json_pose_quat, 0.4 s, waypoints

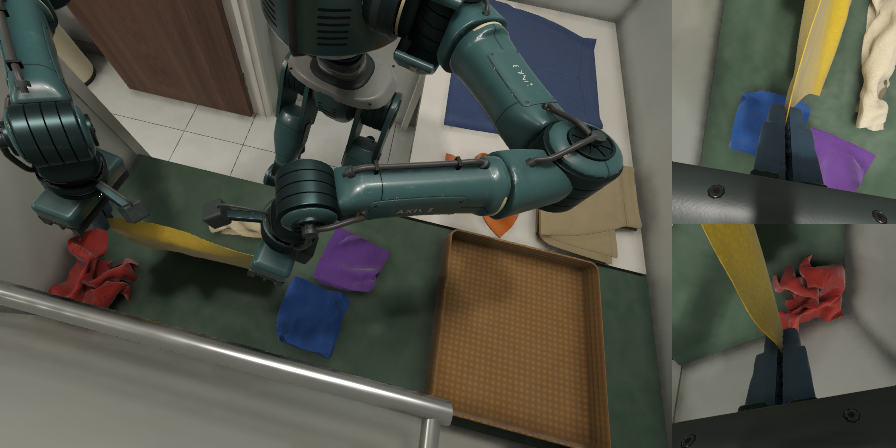R 580 -110 1051, 25 -24 -94, 95 24 19, 2. L 509 158 1051, 24 -25 -94, -95 -24 -18, 2. Base. Camera 571 290 1530, -33 -13 -93, -48 88 5
{"right": {"position": [0.580, -0.110, 1.051], "rotation": [0.176, 0.615, 0.769, -0.015], "gripper": 0.002}, "left": {"position": [0.509, 0.158, 1.051], "rotation": [0.023, 0.769, -0.615, 0.173], "gripper": 0.002}, "base": [0.000, 0.000, 0.000]}

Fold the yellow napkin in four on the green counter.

{"right": {"position": [0.548, -0.118, 1.082], "rotation": [0.182, 0.611, 0.769, -0.051], "gripper": 0.000}, "left": {"position": [0.477, 0.150, 1.083], "rotation": [0.041, 0.773, -0.613, 0.157], "gripper": 0.000}}
